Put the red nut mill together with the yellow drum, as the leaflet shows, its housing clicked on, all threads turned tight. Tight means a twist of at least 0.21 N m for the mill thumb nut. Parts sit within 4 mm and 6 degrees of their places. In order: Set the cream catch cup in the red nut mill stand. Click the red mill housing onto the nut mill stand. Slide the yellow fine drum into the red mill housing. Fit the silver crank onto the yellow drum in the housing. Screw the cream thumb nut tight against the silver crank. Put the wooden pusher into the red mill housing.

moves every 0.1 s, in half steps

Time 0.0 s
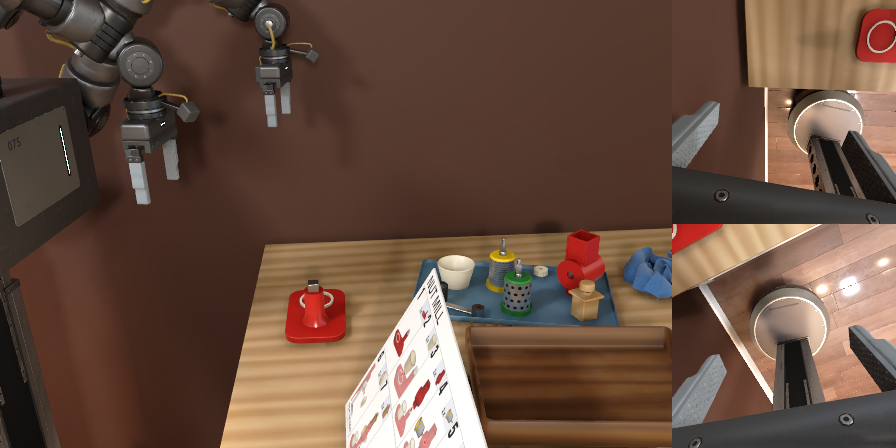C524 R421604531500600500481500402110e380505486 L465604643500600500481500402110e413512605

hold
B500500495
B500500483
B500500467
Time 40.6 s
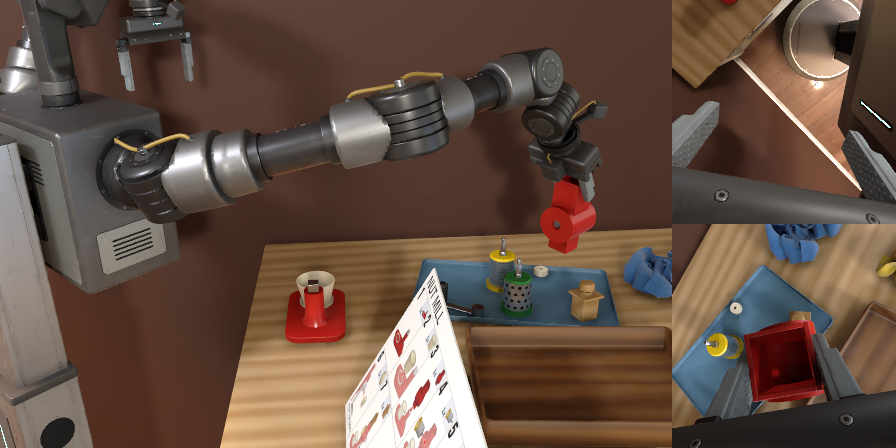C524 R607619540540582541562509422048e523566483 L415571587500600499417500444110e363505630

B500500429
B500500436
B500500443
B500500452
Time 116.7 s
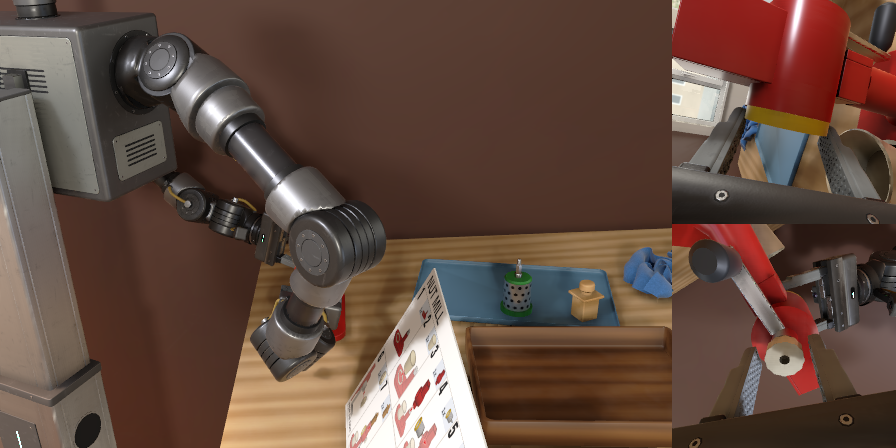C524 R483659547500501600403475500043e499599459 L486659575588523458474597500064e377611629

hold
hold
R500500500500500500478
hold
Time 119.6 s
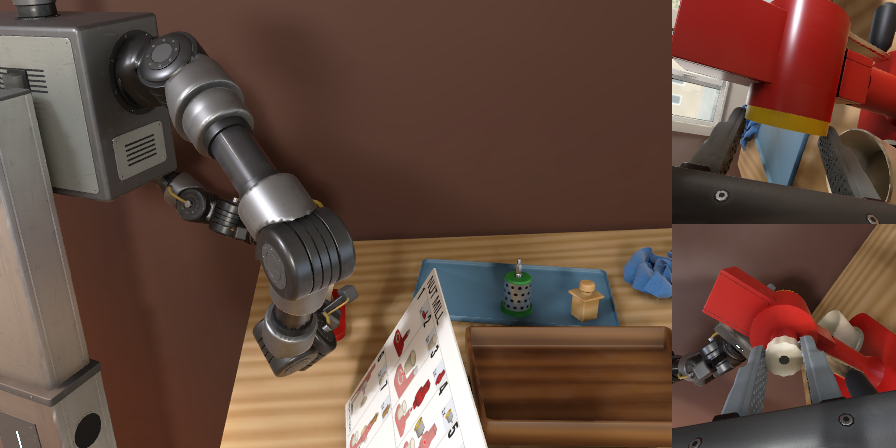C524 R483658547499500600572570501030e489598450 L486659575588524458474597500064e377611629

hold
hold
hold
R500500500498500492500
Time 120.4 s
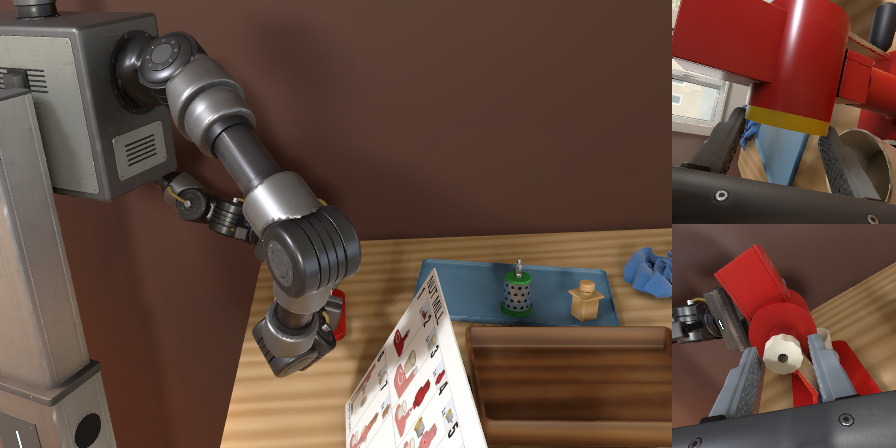C524 R483659547500501600598522500043e491598451 L486659575588523458474597500064e377611629

R498500499501500389500e519500515
R500500500502498387500
R500500500501498389500
R499498502501500389500
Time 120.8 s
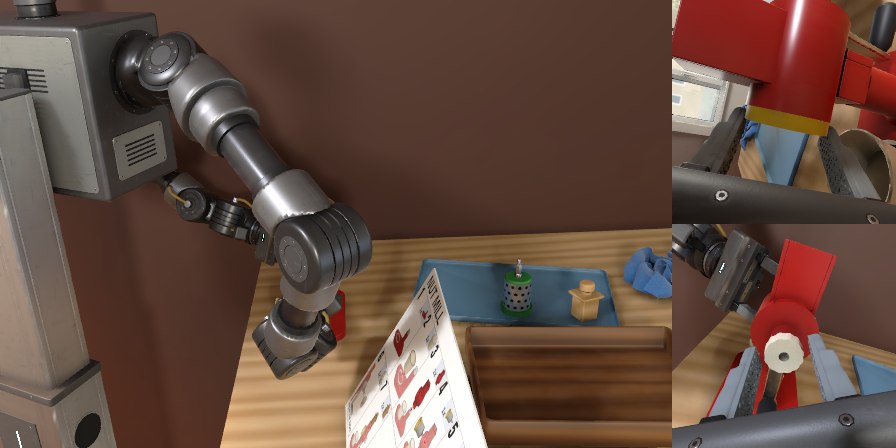C524 R483659547499501600587450501043e494598454 L486659575588523458474597500064e377611629

R499498502501500389500
R500500500501500389500
R498500499501500389500
R498500499503498390500
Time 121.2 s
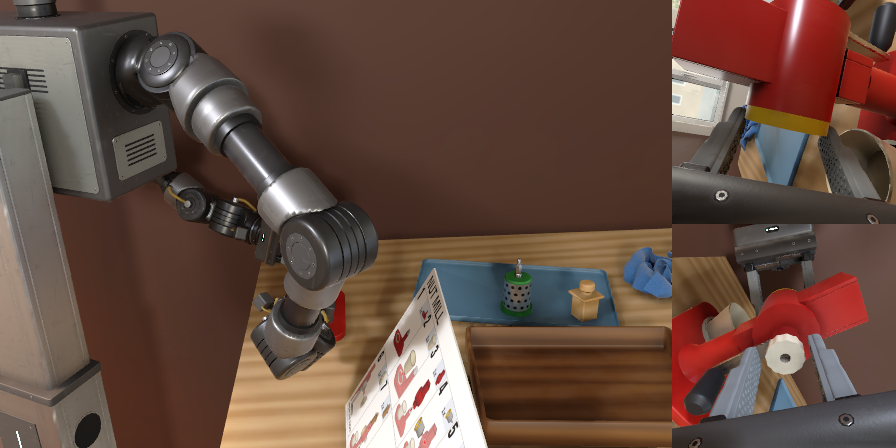C524 R483659547500501600510401501043e496599456 L486659575588523458474597500064e377611629

R500500500502498387500
R500500500502500392500
R500500500502500416500
R500498500501500442500
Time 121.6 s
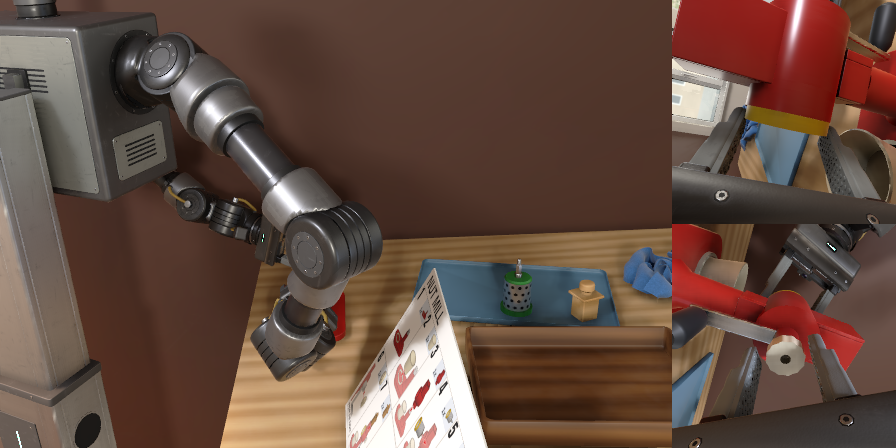C524 R483659547500501600443418500043e497599458 L486659575588523458474597500064e377611629

R498500499500500468500
hold
hold
hold
R500498500500500500478
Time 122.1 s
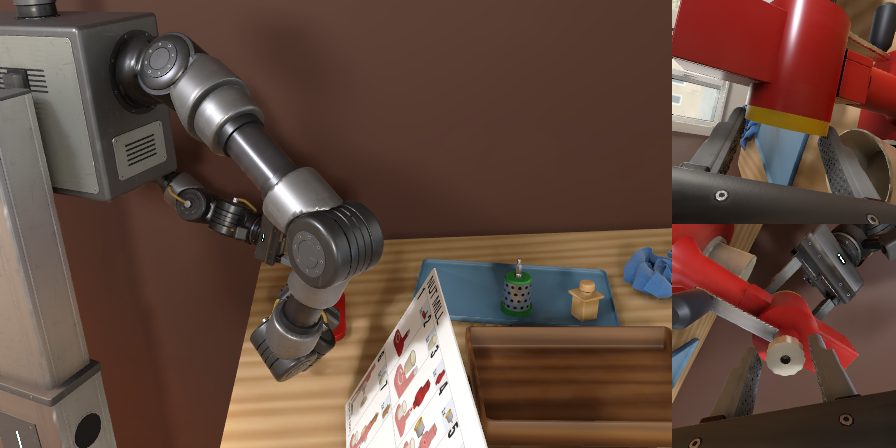C524 R483659547500501600428430500043e498599458 L486659575588523458474597500064e377611629

hold
hold
hold
R500500500499500526500
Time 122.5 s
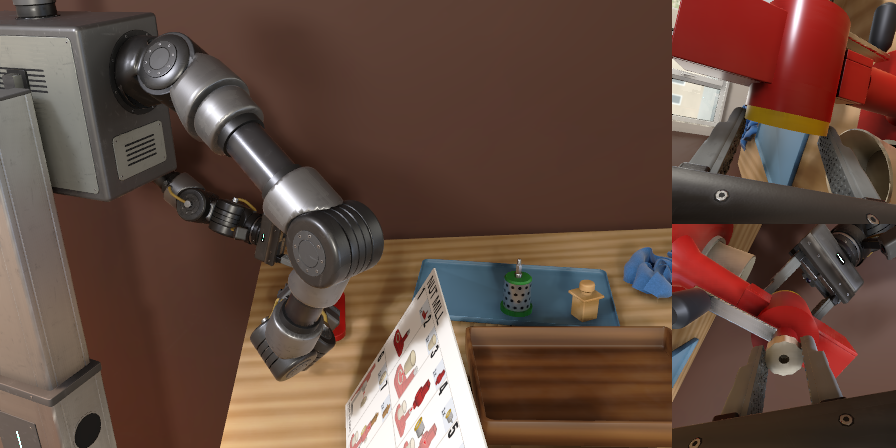C524 R483659547500501600428431500030e498599458 L486659575588523458474597500064e377611629

R500500500500500570500
R500502500499500601500
R500502500497500610500
R500502500498502613500e496500495
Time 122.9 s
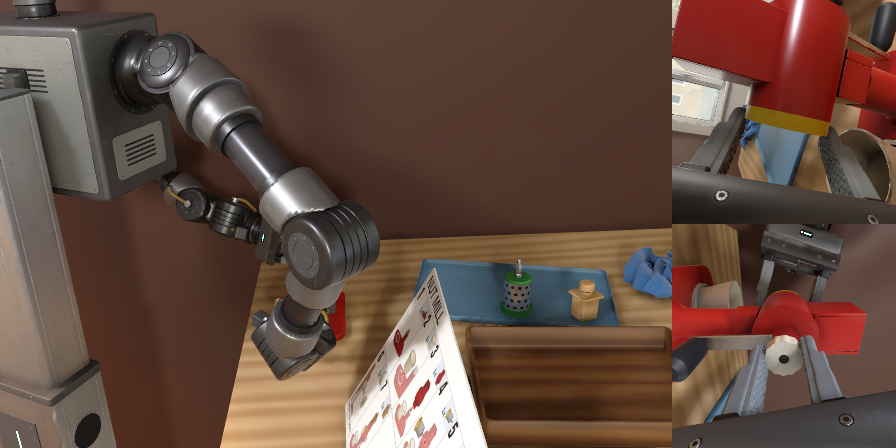C524 R483659547499500600486401500030e496599456 L486659575588524458474597500064e377611629

R500502500497502610500
R500502500498502613500
R500502500496502611500
R500502500497502610500
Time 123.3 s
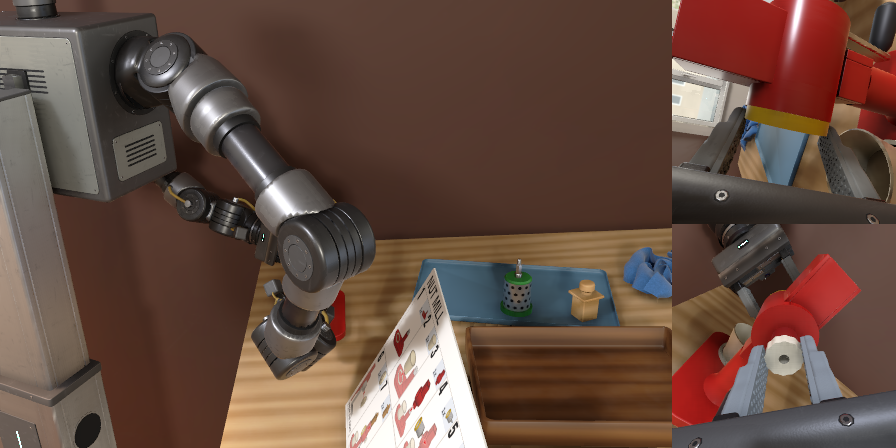C524 R483659547499500600565424501030e495599455 L486659575588523458474597500064e377611629

R500502500496502611500
R500502500496500611500
R500502500498502613500
R500502500498502613500
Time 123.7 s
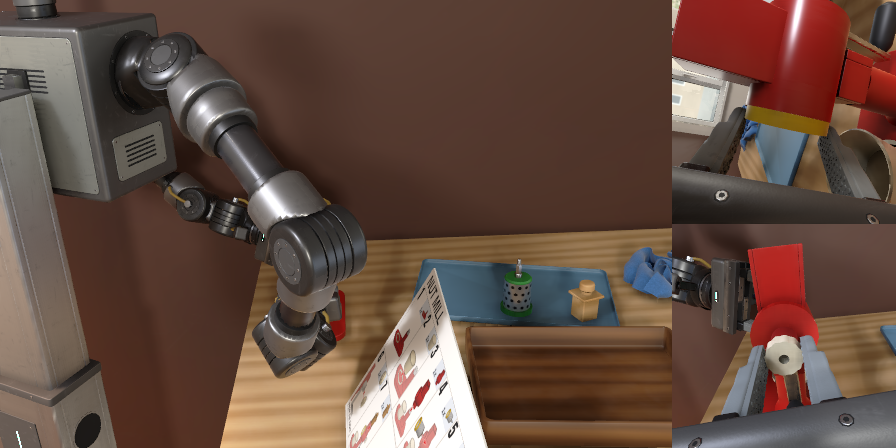C524 R483659547499500600599487501030e492598452 L486659575588523458474597500064e377611629

R500502500497502610500
R500502500496500597500
R500502500497500575500e495498497
R500502500497502547500
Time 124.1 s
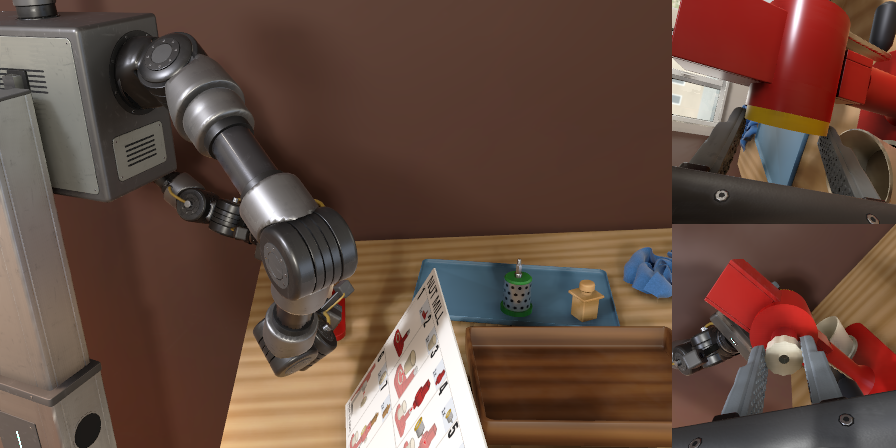C524 R483659547499500600577564501030e489598450 L486659575588523458474597499064e377611629

hold
hold
hold
R500502500497500501513
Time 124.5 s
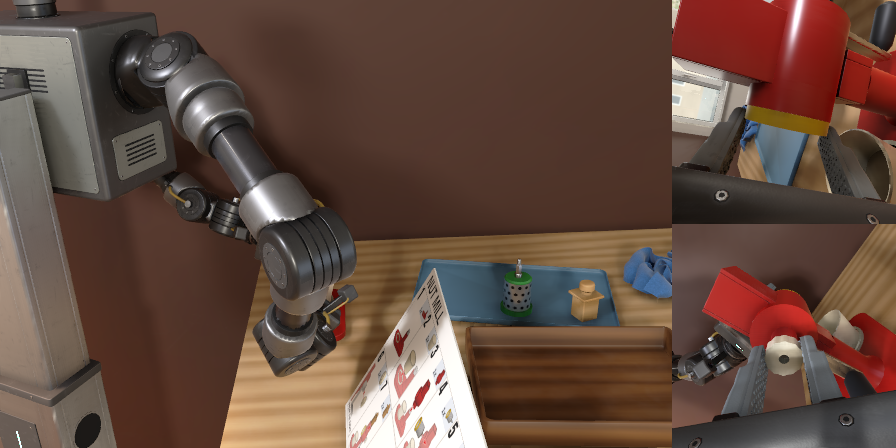C524 R483659547499500600572570501030e489598450 L486659575588523458474597499064e377611629

hold
R500502500498502499500
hold
R498500499501500474500
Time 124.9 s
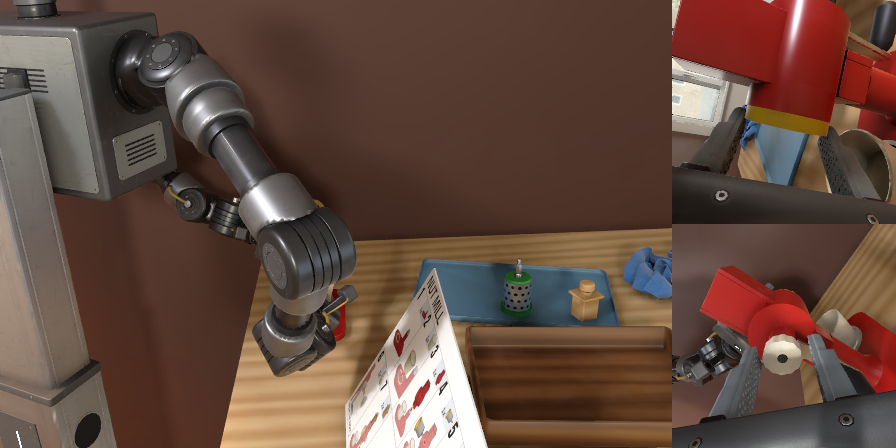C524 R483659547500500600573568500043e489598450 L486659575588523458474597499064e377611629

R498500499500500430500
R499500502500500398500
R499500502501498389500
R500500500502498387500
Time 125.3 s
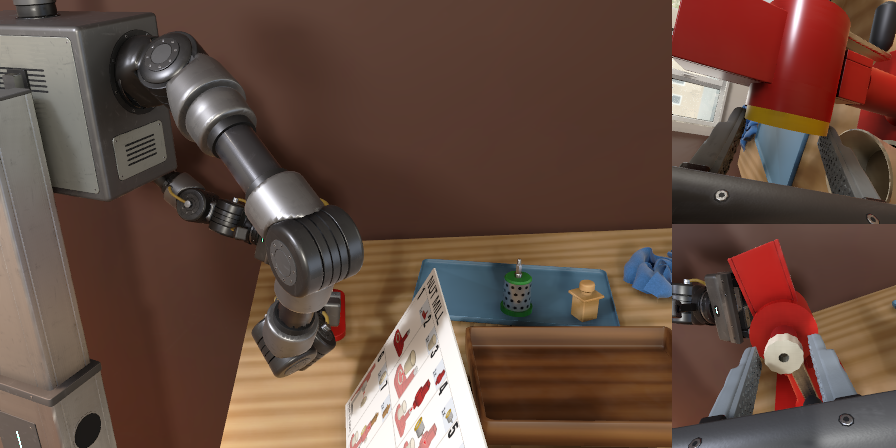C524 R483659547499501600600501501043e491598452 L486659575588523458474597499064e377611629

R500500500501500389500
R500498500501500389500e517500514
R498498499501500389500
R498500499502500387500
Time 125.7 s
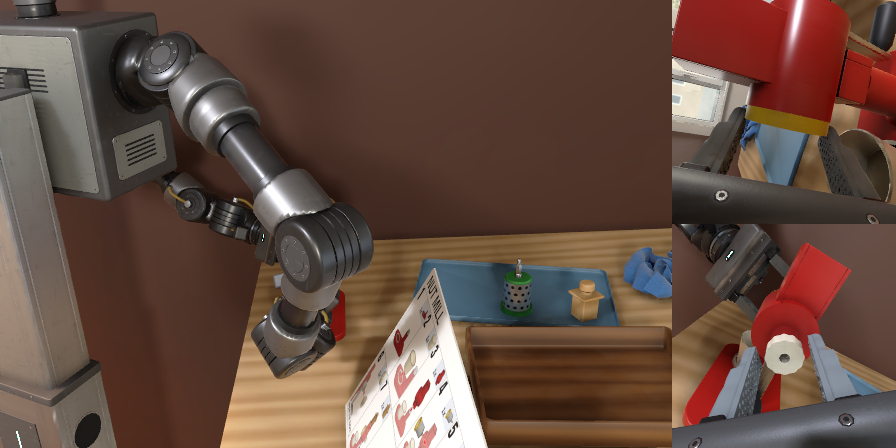C524 R483659547500501600567426501043e494598455 L486659575588523458474597500064e377611629

R500500500502498387500
R500500500500498391500
R500500500501500389500
R500500500502500387500
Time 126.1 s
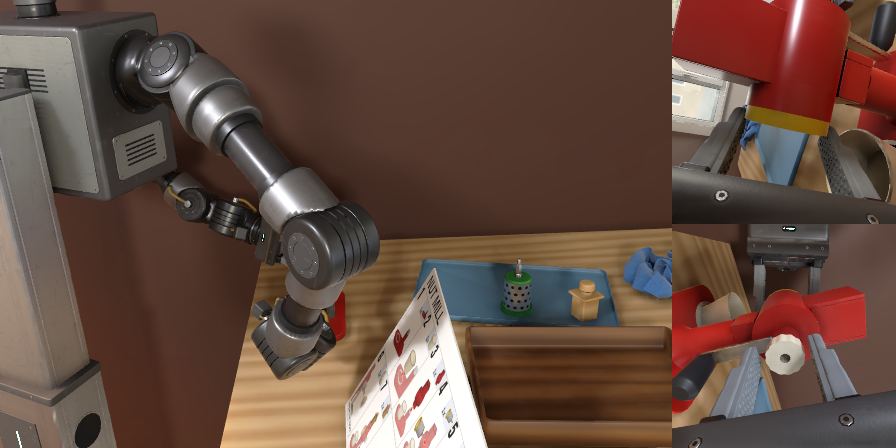C524 R483659547500501600489401501043e496599457 L486659575588523458474597500064e377611629

R498500499501500389500
R498498499502500402500
R500498500501498428500
R500500500501498457500
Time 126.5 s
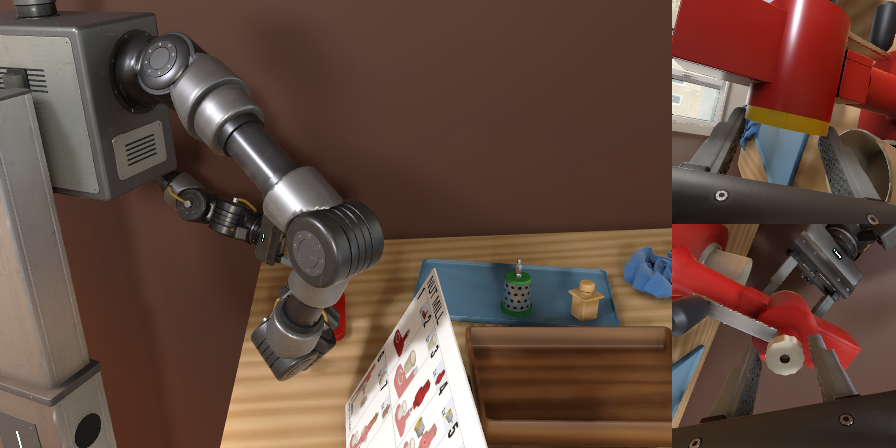C524 R483659547499501600431427500043e498599458 L486659575588523458474597500064e377611629

R499500502501500481500
hold
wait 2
R500500500500500500478
hold
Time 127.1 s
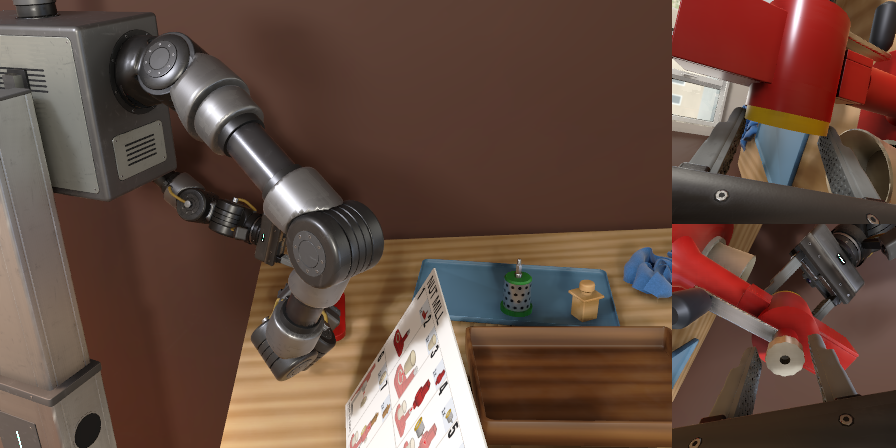C524 R483659547500501600428430500043e498599458 L486659575588523458474597500064e377611629

hold
hold
hold
hold
R501500498500500524500
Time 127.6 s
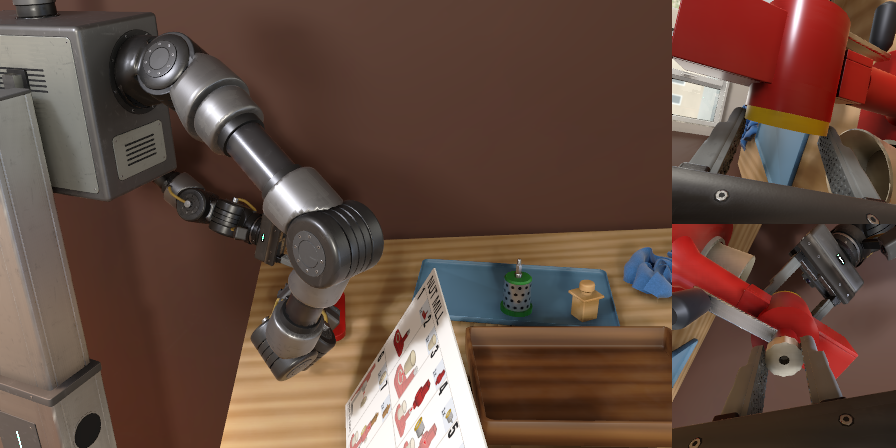C524 R483659547499500600428430500030e498599458 L486659575588523458474597500064e377611629

R501500498499500565500
R500500500499502594500e498500496
R501500498497502603500
R501500498497502603500
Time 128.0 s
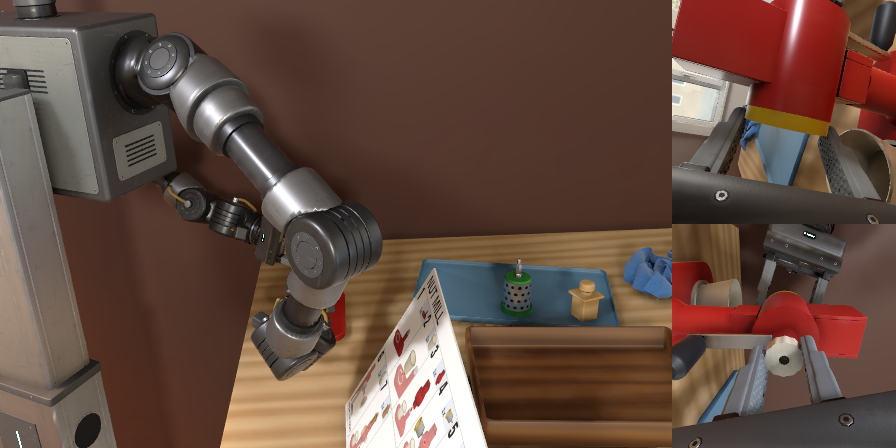C524 R483659547499500600472404500030e497599457 L486659575588523458474597500064e377611629

R501502498497502603500
R501502498497502603500
R501502498496502604500
R501502498497502603500
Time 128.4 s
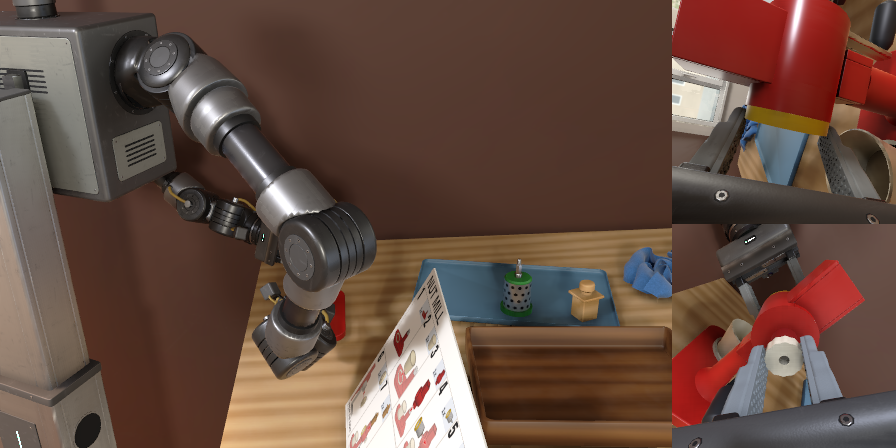C524 R483659547499500600555417501030e495599455 L486659575588523458474597500064e377611629

R501502498496502604500
R500502500497502603500
R500504500497502603500
R500504500496500594500
